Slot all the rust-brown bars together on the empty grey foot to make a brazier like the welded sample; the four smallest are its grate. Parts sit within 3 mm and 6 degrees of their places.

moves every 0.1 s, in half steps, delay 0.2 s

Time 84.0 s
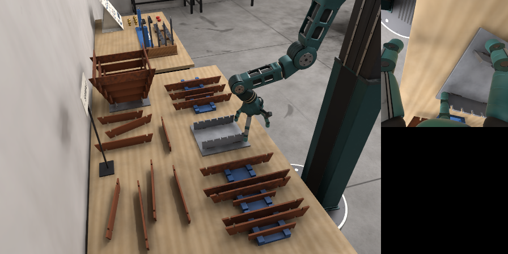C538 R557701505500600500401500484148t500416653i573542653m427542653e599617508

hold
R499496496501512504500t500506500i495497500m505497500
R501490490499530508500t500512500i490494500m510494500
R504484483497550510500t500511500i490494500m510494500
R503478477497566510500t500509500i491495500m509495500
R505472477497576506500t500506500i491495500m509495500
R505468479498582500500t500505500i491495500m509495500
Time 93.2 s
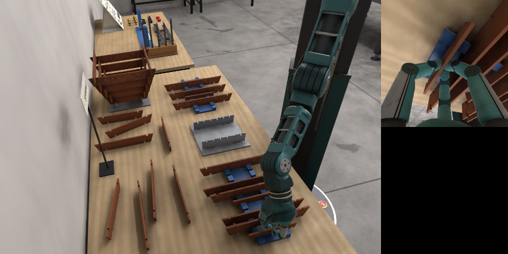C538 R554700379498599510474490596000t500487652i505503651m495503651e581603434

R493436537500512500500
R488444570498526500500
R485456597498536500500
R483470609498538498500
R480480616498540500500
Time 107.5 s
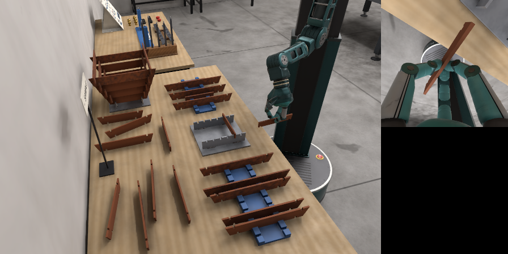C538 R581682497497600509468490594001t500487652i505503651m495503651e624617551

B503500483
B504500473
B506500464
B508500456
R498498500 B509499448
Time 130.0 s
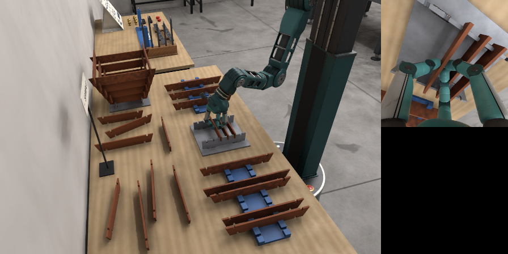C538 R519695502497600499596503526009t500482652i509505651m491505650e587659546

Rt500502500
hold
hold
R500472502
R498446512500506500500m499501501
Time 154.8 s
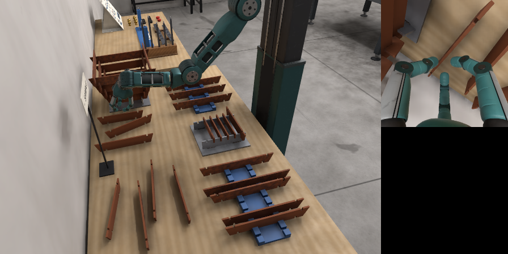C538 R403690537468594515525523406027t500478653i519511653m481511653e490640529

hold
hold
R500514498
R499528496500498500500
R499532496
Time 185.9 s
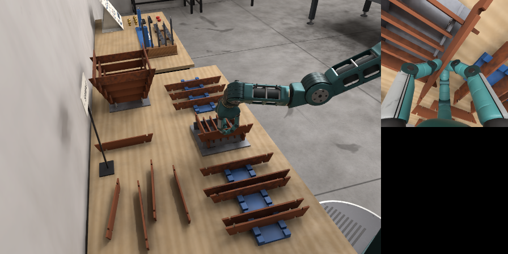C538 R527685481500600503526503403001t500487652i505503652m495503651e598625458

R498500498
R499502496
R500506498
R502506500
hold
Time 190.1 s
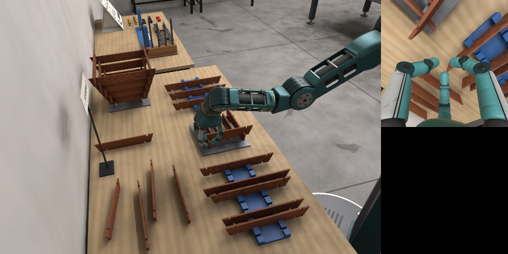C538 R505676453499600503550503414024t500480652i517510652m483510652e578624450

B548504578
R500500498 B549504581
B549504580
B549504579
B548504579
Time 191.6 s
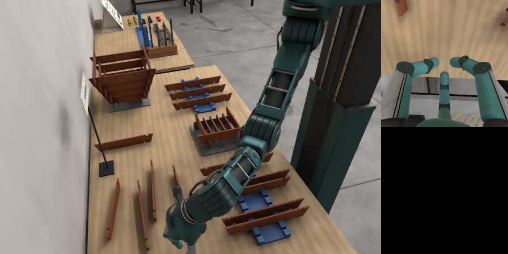C538 R489676349497600501598503479024t500480652i517510652m483510652e541624401

R500498502 B509501516
B504501508
hold
R500498502
hold
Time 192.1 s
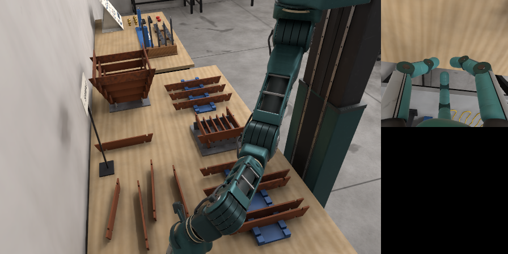C538 R491677339497600501599503486024t500480652i517510652m483510652e540624395

hold
hold
hold
hold
hold
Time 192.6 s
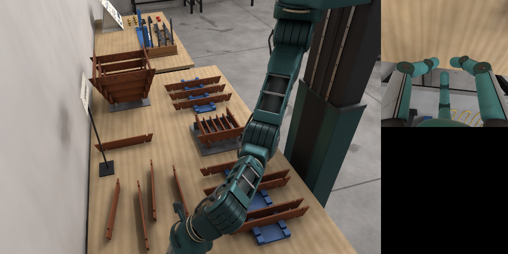C538 R492676339497600501599503486024t500480652i517510652m483510652e540624395

R480502519500498502500 B500500500
R459504538501496504500
R439506557501496504500
R427506569501494506500
R420508578501494508500
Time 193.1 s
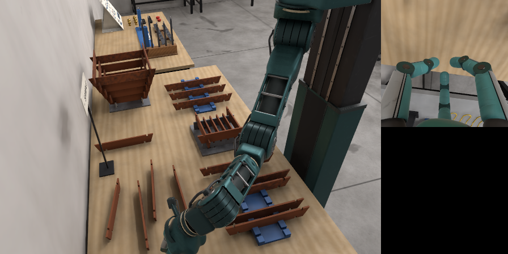C538 R486677344495600501599505488024t500480652i517510652m483510652e538627398

R416510580499494508500
R414510581499492508500
R414508581501492508500
R414508581501492508500
R414508581501494510500
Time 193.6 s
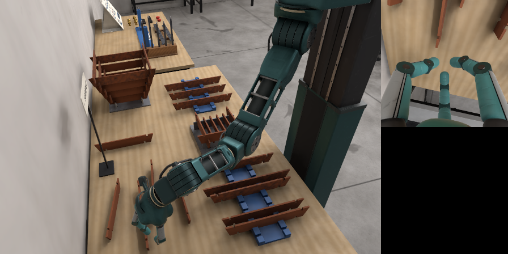C538 R463679366488599501599512495024t500480652i517510652m483510652e531636412

R414508581499494510500
R414508581499492508500
R416510580499492508500
R420512576499494508500
R430516566499494508500
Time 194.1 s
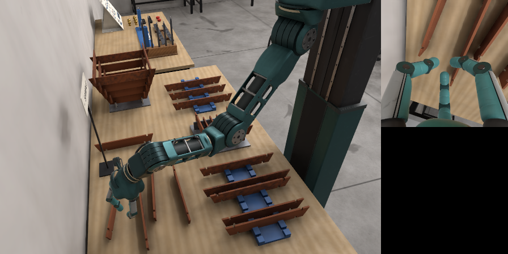C538 R439681388481598500598519502024t500480652i517510652m483510652e522638424

R443518552
R464526533501498504500
R482528517501498504500
R495518507
R498506502
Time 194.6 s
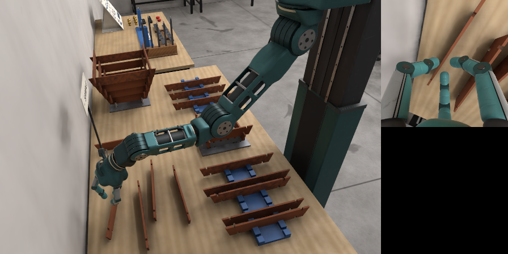C538 R423688402476597499597524506024t500480652i517510652m483510652e514635433

hold
hold
R502512500
R502526502
R502530502
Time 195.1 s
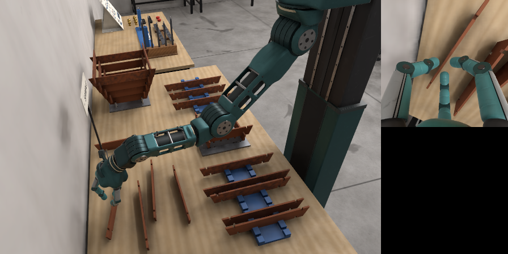C538 R423689403476597499597524506024t500480652i517510652m483510652e514635433

R502530502
R502530500
R500528500
R500524500
R502520500t500503500i498499500m502499500
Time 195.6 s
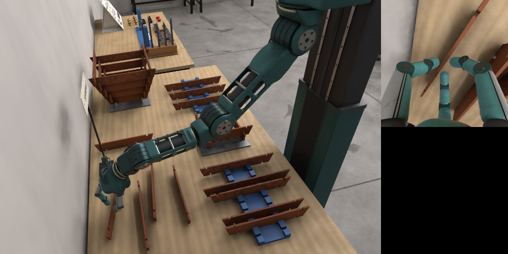C538 R424697403476597499597524506024t500480652i517510652m483510652e513634433

R500514500t500505500i496498500m504498500
Rt500505500i496497500
R500502500t500505500i496497500m504498500
Rt500505500i495497500m504498500
Rt500499500i495497500m504498500
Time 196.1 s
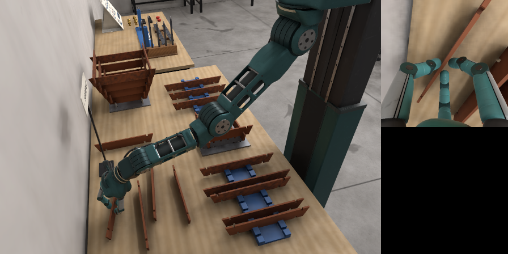C538 R423701403476597499597524506015t500485653i514508653m486508652e512633432

R500500500i495497500m505497500
Rt500499499i494497499m505497500
Ri494497499m505497499
Ri495497499m505497499
Rt500507497i492496495m507496495
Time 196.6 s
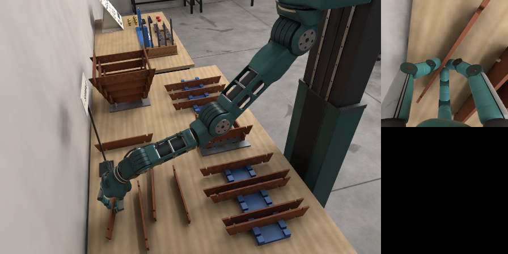C538 R424701403476597499597524506007t500483653i508505653m492505653e512633432

Rt500517492i481489486m518489487
Rt500526485i471483475m528484476
Rt500527484i470483473m529483474
Rt500526484i470483473
R498482500
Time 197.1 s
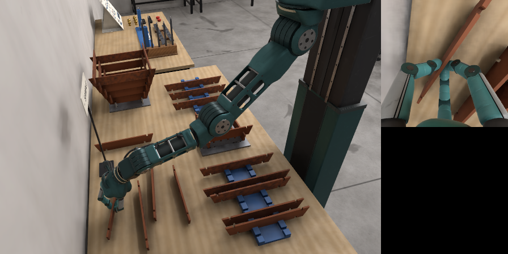C538 R424702403476597499597524506001t500486652i505503652m494503651e512633432

R500456500
R510438515498506502500
R534434542500514500500
R554442565499522496500
R564452580499528494500
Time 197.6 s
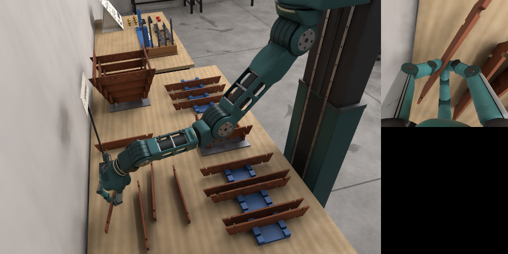C538 R425693405476597499597524503001t500487652i505503652m495503651e515637434

R569462589499530494500
R572466593501530494500
R572470593501530494500
R572472593499532494500
R574474595499532494500
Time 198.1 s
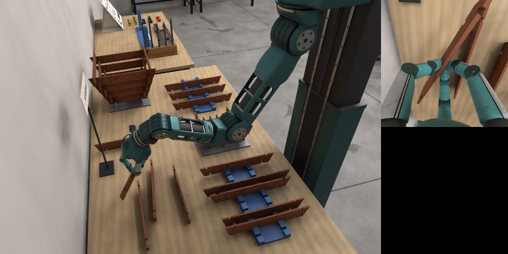C538 R443681428480598504595520478001t500487652i505503652m495503651e528650443

R574476595499532494500
R572478595499532494500
R572480597499532494500
R574484597499532494500
R574488597499532496500
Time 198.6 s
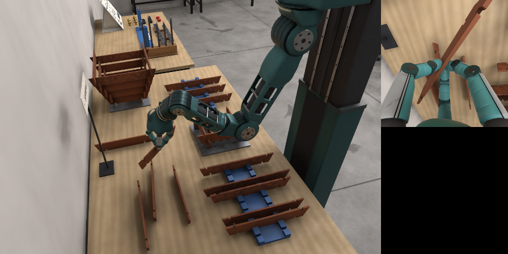C538 R463675454487599507585515450001t500487652i505503652m495503651e539657452

R574490597497532496500
R574492597497532494500
R574494597497532494500
R574498597497532496500
R574500597497534496500
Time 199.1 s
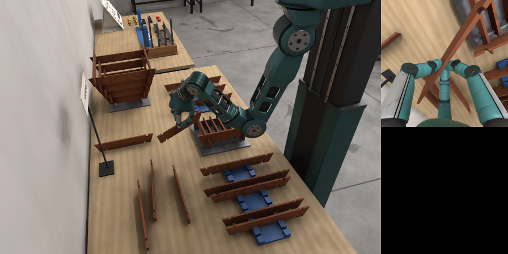C538 R483672480493599507568510427001t500487652i505503652m495503651e548660461

R574502597497534496500
R574504597497532496500
R574506595497530496500
R569508587497528496500
R559512577497526496500
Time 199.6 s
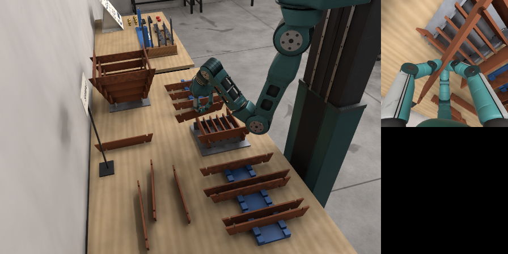C538 R504673506497600504543505410001t500487652i505503652m495503651e556662467

R545516558500520498500
R527524537502512498500
R515524518502506498500
hold
hold
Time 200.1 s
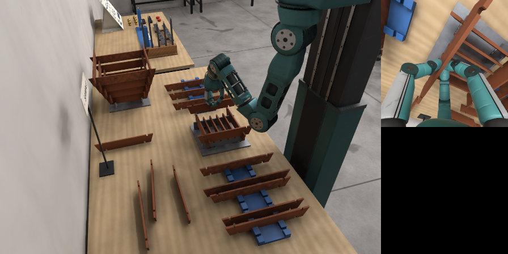C538 R516679522499600502527502404001t500487652i505503652m495503651e560662470

R500498500
hold
R500500500
R498506500502502500500
R498510498
R498510498
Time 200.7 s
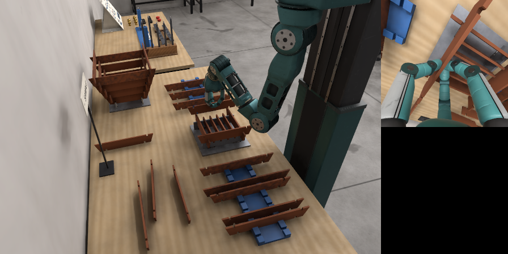C538 R516680522499600503526503404001t500487652i505503652m495503651e561662469

R498512500
R498514502
R500512502
R506506497
R506502497
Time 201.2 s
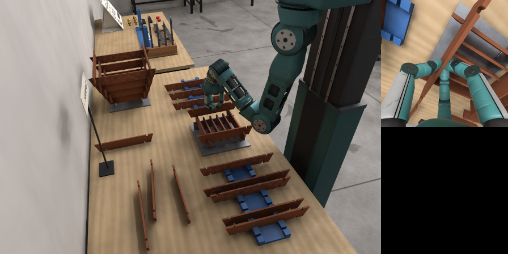C538 R515684522500600503525503403001t500487652i505503652m495503651e562663468

R500502502
hold
R498500498
R498502498
R500508500
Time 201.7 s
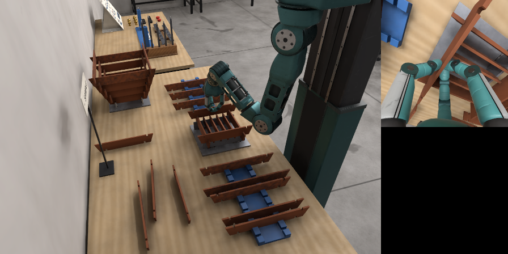C538 R516686522500600503525503403001t500487652i505503652m495503651e563663467

R500508500
hold
hold
R500502500t500515492i482490487m517490487
Rt500501499i498499499m502499499
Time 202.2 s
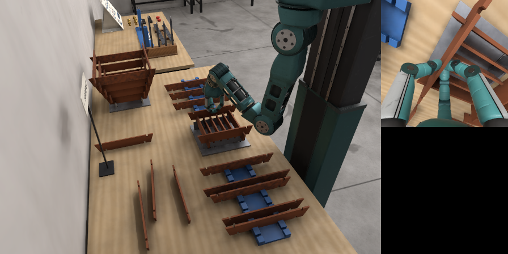C538 R516687522500600504525504403001t500487652i505503652m495503651e564663466

Rt500499500i501500500m499500500
Rt500499500i501501500m499501500
Rt500499500i501501500m499501500
Rt500498499i502501499m498501499
Rt500493500i509505500m491505500
Rt500493500i511506499m489506500
Rt500496500i509505500m491505501
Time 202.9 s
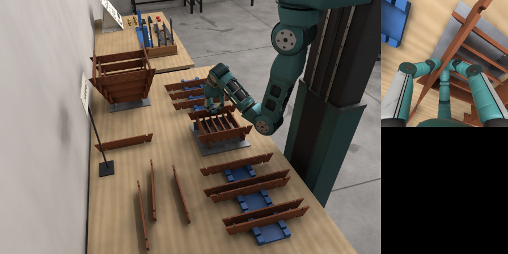C538 R516687522500600504525503403007t500483652i508505652m492505652e564663466

Rt500501500i504502500m496502501
Rt500503500i501500501
hold
hold
hold
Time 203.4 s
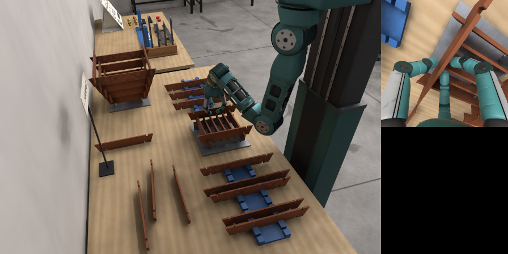C538 R516688522500600503525503403025t500479652i518510652m482510652e564663466

R498472500
R492446497m501500500
R456444486499500504500
R417456473497500506500
R396468466497500506500
